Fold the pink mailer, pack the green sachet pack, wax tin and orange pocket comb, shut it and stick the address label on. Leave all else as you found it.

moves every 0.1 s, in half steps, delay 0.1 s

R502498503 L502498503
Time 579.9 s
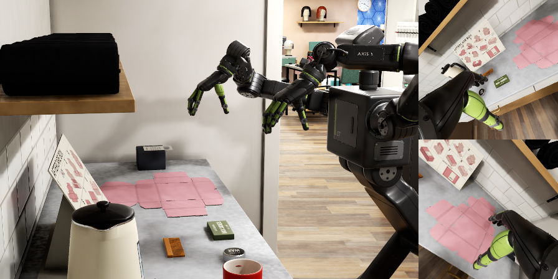C511 R499574732501600500403501474096t515488623i521606624m504606625r487607622l472604602e538559806 L551572644501600499597499525096t515512623i521394624m504394625r487393622l472396602e647526623

R503498501
R505500497496498498500
R506504491492496496500
R510510483489496491500e499506503
R515512475484494487500e499506503
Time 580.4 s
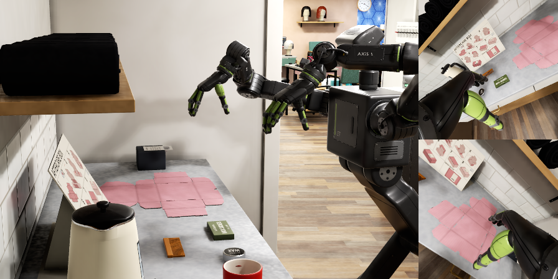C511 R499575730503600497404502472096t515488623i521606624m504606625r487607622l472604602e538560806 L551572644501600500597499525096t515512623i521394624m504394625r487393622l472396602e647526623

R519512468480492485500e498512501
R525514461475490481500e498518504
R530512455469490475500e498518504
R535508452464492472500e497520502
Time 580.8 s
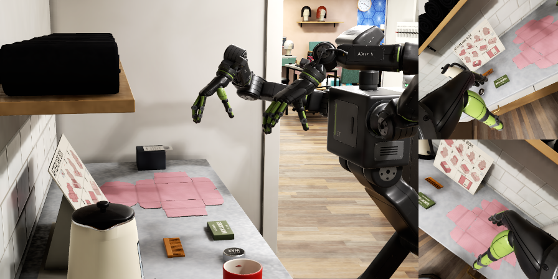C511 R504578722515597484406509466096t515488623i521606624m504606625r487607622l472604602e538562807 L551572644501600500597499525096t515512623i521394624m504394625r487393622l472396602e647526623

R540502449460494467500e498520504
R542492445456494460500e498524504
R540484446451496456500e497530502
R537470448447500451500e499530506
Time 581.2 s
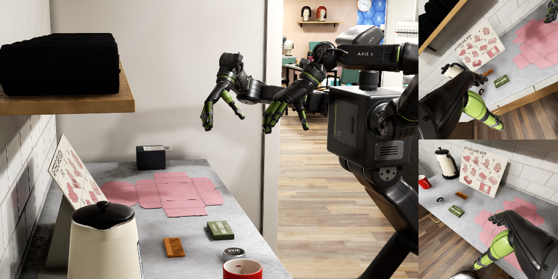C511 R513578709541581458412522457096t515488623i521606624m504606625r487607622l472604602e537566807 L551572644501600500597499525096t515512623i521394624m504394625r487393622l472396602e647526623

R532458454444504446500e499534506 L501498502
R522444461441508439500e501534509
R504432471439512432500e500532507
R483428482439516428500e502534511
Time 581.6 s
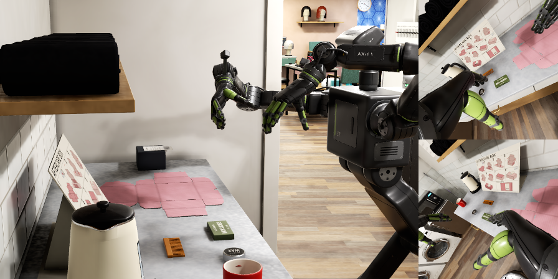C511 R521566696565527429425538446096t515488623i521606624m504606625r487607622l472604602e537575809 L551572644501600500597499525096t515512623i521394624m504394625r487393622l472396602e647526623

R459426497440522422500e503540508
R436432512441526417500e505540511
R410444528440530412500e506540508
R385468545444532407500e508540512
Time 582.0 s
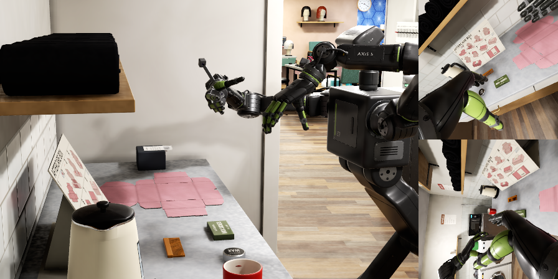C511 R509548696546457422443553437096t515488623i521606624m504606625r487607622l472604602e538583811 L551572644501600500597499525096t515512623i521394624m504394625r487393622l472396602e647526623

R368494559446536404500e508538512
R360528571451538403500e510540510
R358564583454540401500
R363602591457542398500
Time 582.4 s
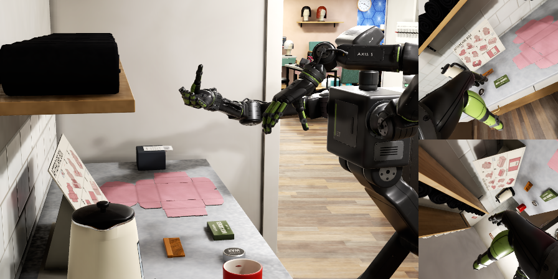C511 R481547707488421440464560429096t515488623i521606624m504606625r487607622l472604602e539589813 L551572644501600500597499525096t515512623i521394624m504394625r487393622l472396602e647526623

R380640594461544396500e512538511
R406668593465544396500e514538510
R437686589468542393500e513534508
R466672567468540396500e506528491
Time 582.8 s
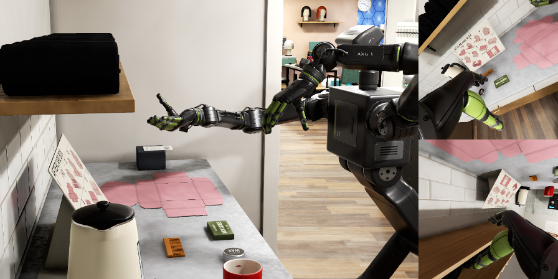C511 R451577728418448477486558420096t515488623i521606624m504606625r487607622l472604602e542597816 L551572644501600500597499525096t515512623i521394624m504394625r487393622l472396602e647526623

R487624516460538402500
R498564475452538409500
R504540481455538412500e478488425
R512542511460536413500e486490444
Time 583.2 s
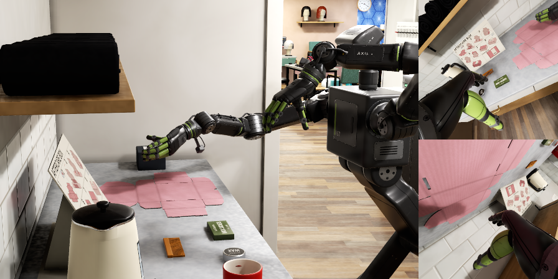C511 R446609735404527512498533406096t515488623i521606624m504606625r488607622l472604602e540600804 L551572644501600499597499525096t515512623i521394624m504394625r487393622l472396602e647526623

R527546525463530414500e491488462
R545536516465520417500e493486468
R559528501466512422500e491488470
R567516488468506425500e494490470
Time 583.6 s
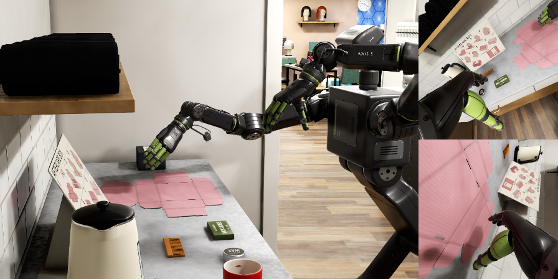C511 R453620738438577515493513401096t515488623i521606624m504606625r488607622l472604602e539598799 L551572644501600499597499525096t515512623i521394624m504394625r487393622l472396602e647526623

R569500484470502431500
R560486493474500440500
R539478525480504453500e497484492
R508476565491512470500e498484508
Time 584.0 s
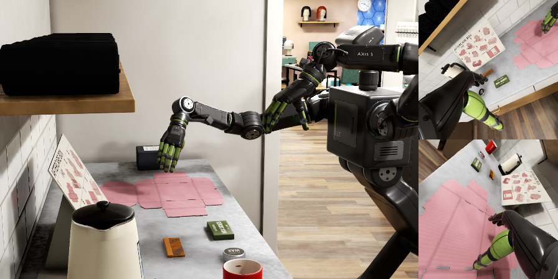C511 R469622734486599496493495400096t515488623i521606624m504606625r488607622l472604602e538596794 L551572644501600500597499525096t515512623i521394624m504394625r487393622l472396602e647526623

R485480592503520486500e496486522
R478484595508522494500e498486526
R480486581511520498500e500486522
R485490563509516499500e499488516
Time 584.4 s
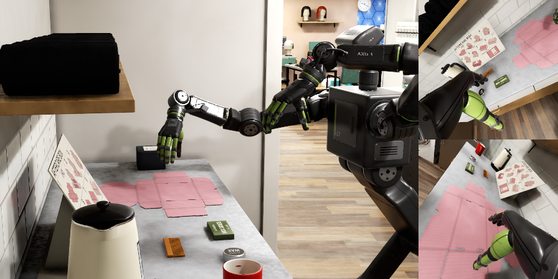C511 R468618751500600495479495402096t515488623i521606624m504606625r488607622l472604602e537593798 L551572644501600500597499525096t515512623i521394624m504394625r487393622l472396602e647526623

R490492543506510498500
R497494524504506499500
R501496512
R502498503
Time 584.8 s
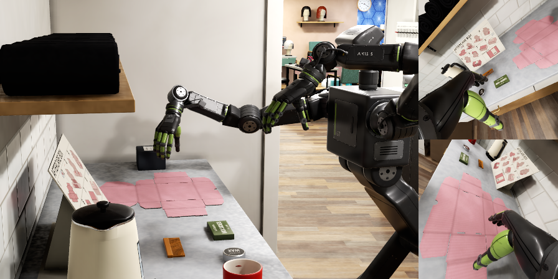C511 R465616761501600500470500404096t515488623i521606624m504606625r488607622l472604602e537592801 L551572644501600500597499525096t515512623i521394624m504394625r487393622l472396602e647526623

hold
hold
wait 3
R504496502
hold
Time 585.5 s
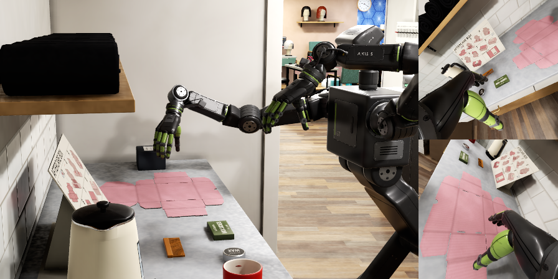C511 R465616761500600500471500404096t515488623i521606624m504606625r488607622l472604602e537592801 L551572644501600499597499525096t515512623i521394624m504394625r487393622l472396602e647526623

hold
R503498501
hold
B503502498
B511510492
B523520485
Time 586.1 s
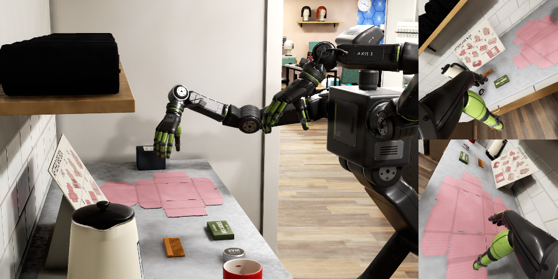C511 R465616762500600500470500405096t515488623i521606624m504606625r488607622l472604602e537592801 L551572644501600499597499525096t515512623i521394624m504394625r487393622l472396602e646526622

B532527479
B535529477
R497502495500500500500 B532527479
B522519485
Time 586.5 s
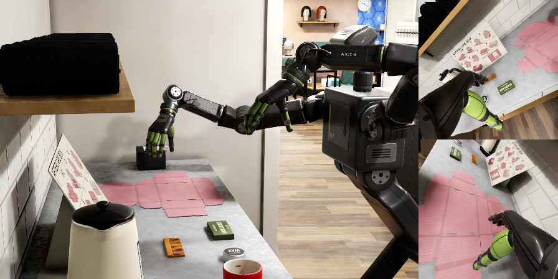C511 R455616757500600501464501407096t515488623i521606624m504606625r488607622l472604602e530592792 L533572634501600500598499519096t515512623i521394624m504394625r487393622l472396602e625526606

B510508493
hold
hold
hold
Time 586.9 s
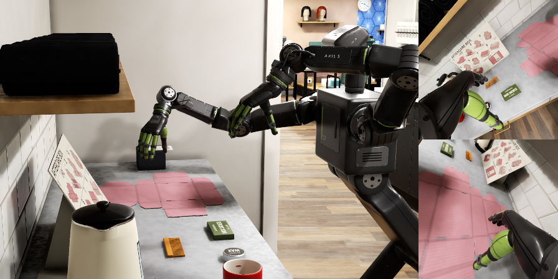C511 R453616757500600500462500407096t515488623i521606624m504606625r488607622l472604602e529593791 L528572632501600500599499516096t515512623i521394624m504394625r487393622l472396602e623525603

hold
hold
hold
hold
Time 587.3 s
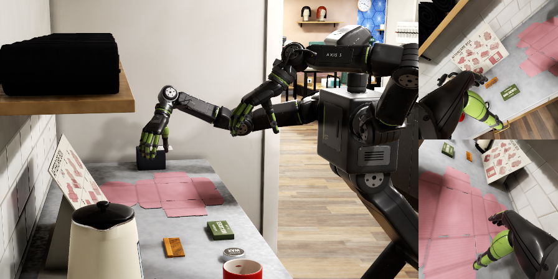C511 R453616757500600500462500407096t515488623i521606624m504606625r488607622l472604602e529592791 L528572633501600500599499517096t515512623i521394624m504394625r487393622l472396602e622526603

hold
hold
hold
L501498497
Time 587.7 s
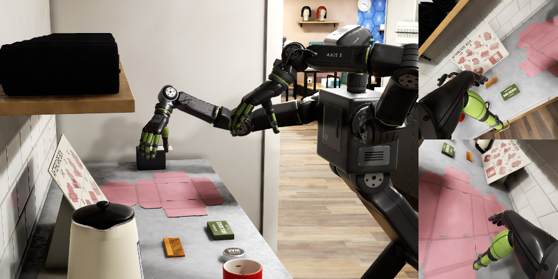C511 R454616757500600500462500407096t515488623i521606624m504606625r488607622l472604602e529592791 L529572633501600499599499517096t515512623i521394624m504394625r487393622l472396602e622526603

L502496492
L505494482501500502500
L508492473502500503500e516510492
L510490462502500503500e522512493
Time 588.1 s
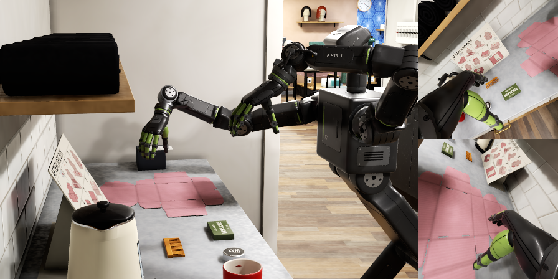C511 R453616757500600500462500407096t515488623i521606624m504606625r488607622l472604602e529592791 L529571631500600500599500517096t515512623i521394624m504394625r487393622l472396602e623527602

L510490454503500505500e524518489
L512492446503500505500e526524485
L515494441503502505500e529530482
L516496435505504507500e531536481
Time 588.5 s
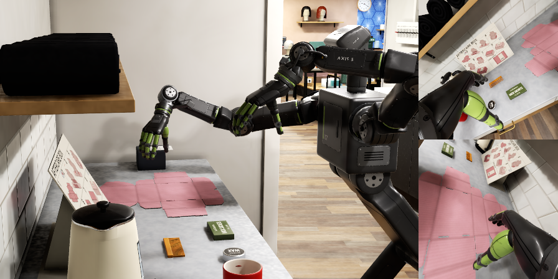C511 R453616757500600500462500407096t515488623i521606624m504606625r488607622l472604602e529592791 L531570619497600503599503516096t515512623i521394624m504394625r487393622l472396602e631533598

L517502433506504508500e530542480
L519508432506506508500e527548479
L519516432507510507500e524556479
L514524435507512510500e520560479
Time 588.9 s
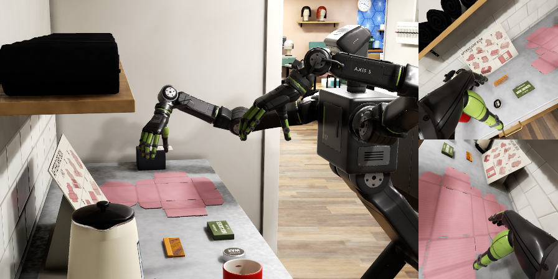C511 R453616757500600500462500407096t515488623i521606624m504606625r488607622l472604602e529592791 L534571604491599508599508512096t515512623i521394624m504394625r487393622l472396602e637545593

L508534441508514512500e513564479
L502542450506518513500e504566481
L493550458505520514500e495570482
L482554471502524513500e480574482
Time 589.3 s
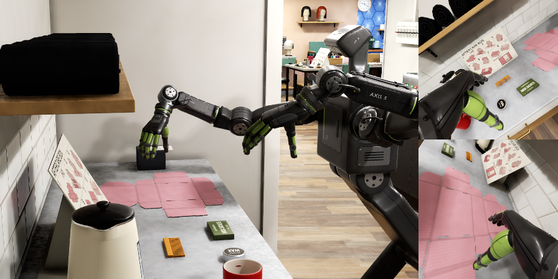C511 R453616757500600500462500407096t515488623i521606624m504606625r488607622l472604602e529592791 L535578592484598515599516502096t515512623i521394624m504394625r487393622l472396602e639556590

L473558485500528514500e469574483
L461562500499532516500e458572488
L448558516495534518500e447568490
L438554530492536520500e435564493
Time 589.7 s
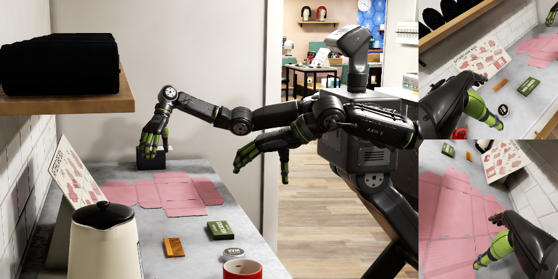C511 R453616757500600500462500407096t515488623i521606624m504606625r488607622l472604602e529592791 L527593589476595521594528479096t515512623i521394624m504394625r487393622l472396602e630575586

L426546544490538521500e425550500
L414544561491538518500e407536505
L405544577493532512500e395528513
L404544590498524501500e388528523
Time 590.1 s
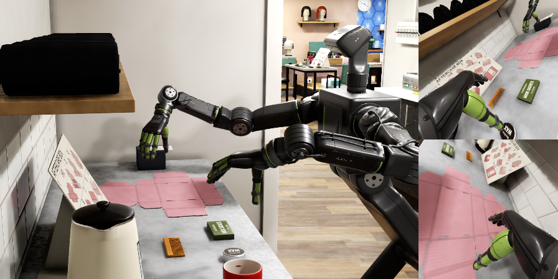C511 R453616757500600500462500407096t515488623i521606624m504606625r488607622l472604602e529592791 L512603597470593523581538455096t515512623i521394624m504394625r487393622l472396602e616583587

L410540598503516491500e387524533
L418534604503514486500e396518542
L426528608501514487500e397510548
L435524610497512488500e405502553
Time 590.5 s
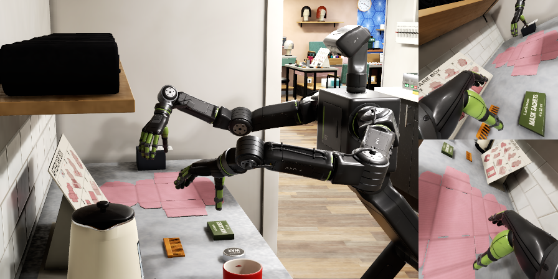C511 R453616757500600500462500407096t515488623i521606624m504606625r488607622l472604602e529592791 L491613618478593528575534443096t515512623i521394624m504394625r487393622l472396602e592588593

L441518613494512487500e408498560
L447510611492512488500e416490565
L455508608490512492500e423484565
L462502604488512493500
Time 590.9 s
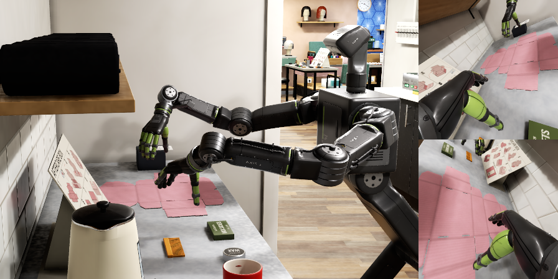C511 R453616757500600500462500407096t515488623i521606624m504606625r488607622l472604602e529592791 L478618642491596526571525434096t515512623i521394624m504394625r487393622l472396602e572587606

L469500596487510495500
L476496589485508496500
L480494581485508496500
L484494576486508497500e461476563
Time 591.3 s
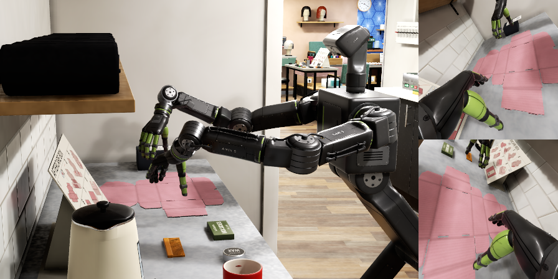C511 R453616757500600500462500407096t515488623i521606624m504606625r488607622l472604602e529592791 L470619663498599517567514427096t515512623i521394624m504394625r487393622l472396602e558583620

L489492566487506499500e470476555
L492490556488504501500e475480549
L494492548490504500500e477480547
L495494539490504500500
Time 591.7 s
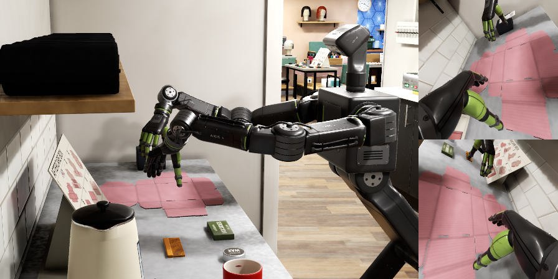C511 R453616757500600500462500407096t515488623i521606624m504606625r488607622l472604602e529592791 L466617679500600506563505422096t515512623i521394624m504394625r487393622l472396602e550576634

L500492532491502501500
L501490523494502502500
L502496513
L502498506
